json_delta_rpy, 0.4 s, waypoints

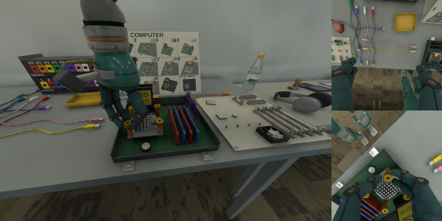R 408 45 74, 1 0 -100, 62 78 1, 20, tips 0 -19 145, 12 18 147, -12 18 147. L 511 371 313, 0 1 -100, 0 -100 -1, 126, tips 0 75 145, 12 -74 147, -12 -74 147. Base. Head -8 33. Camera 196 -13 236, 83 -12 -54, -14 -99 0

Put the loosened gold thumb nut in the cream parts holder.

{"right": {"position": {"x": -1.7, "y": 2.3, "z": 0.0}, "rotation": {"roll": 0.3, "pitch": 0.3, "yaw": -48.9}, "thumb": {"thumb_x": 0.0, "thumb_y": -0.3, "thumb_z": 0.2}, "index": {"index_x": 0.0, "index_y": -0.5, "index_z": -0.1}, "middle": {"middle_x": 0.0, "middle_y": 0.1, "middle_z": 0.2}}, "left": {"position": {"x": -0.3, "y": 0.2, "z": -0.3}}, "base": {"forward": 0.0, "left": -0.2, "turn_left": 0.0}, "head": {"pan": 0.5, "tilt": -0.4}}
